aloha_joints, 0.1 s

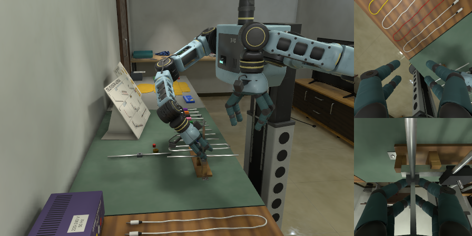R joints 65 -3 -101 68 -69 76 -9, 270 120 90, -62 17 -76, -27 -96 1, 17, tips 18 -17 130, 19 16 131, -19 5 127, -19 -5 127. L joints 111 107 -95 132 -85 106 -30, 294 409 313, -2 1 -100, 56 -83 -1, 50, tips 19 33 131, 19 -33 131, -19 -33 131, -19 33 131. Torso joints 746. Base. Camera 734 1026 579, -34 -88 -33, -93 36 -1
[1.932, 1.873, -1.659, 2.301, -1.477, 1.851, -0.530, 0.45, 0.019, 0.033, 0.131, 0.019, -0.033, 0.131, -0.019, -0.033, 0.131, -0.019, 0.033, 0.131, 1.138, -0.055, -1.755, 1.191, -1.203, 1.326, -0.160, 0.15, 0.018, -0.017, 0.130, 0.019, 0.016, 0.131, -0.019, 0.005, 0.127, -0.019, -0.005, 0.127, 0.746, 0.000, 0.000, 0.000]

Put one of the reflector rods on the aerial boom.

[1.932, 1.871, -1.659, 2.299, -1.476, 1.851, -0.530, 0.45, 0.019, 0.034, 0.131, 0.019, -0.033, 0.131, -0.019, -0.032, 0.131, -0.019, 0.032, 0.131, 1.115, -0.065, -1.767, 1.157, -1.212, 1.316, -0.183, 0.02, 0.019, 0.008, 0.118, 0.019, -0.020, 0.108, -0.019, -0.018, 0.111, -0.019, 0.017, 0.112, 0.746, 0.000, 0.000, 0.000]
